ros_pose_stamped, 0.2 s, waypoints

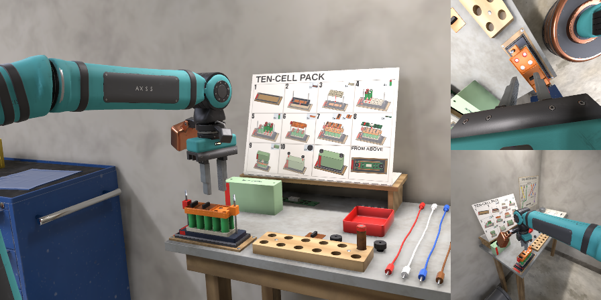R 492 178 127, -1 0 -100, -97 -26 1, 32. Base. Camera 140 -806 412, 36 91 -19, 92 -38 -7
pose: {position: {x: 0.4920, y: 0.1775, z: 0.1272}, orientation: {x: 0.793, y: -0.610, z: -0.002, w: 0.003}}
gripper: {position: 0.0319}
base: {forward: 0.0000, left: 0.0000, turn_left: 0.000}

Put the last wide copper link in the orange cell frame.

pose: {position: {x: 0.5050, y: 0.1696, z: 0.1281}, orientation: {x: 0.718, y: -0.696, z: -0.002, w: -0.002}}
base: {forward: 0.0002, left: -0.0001, turn_left: 0.000}
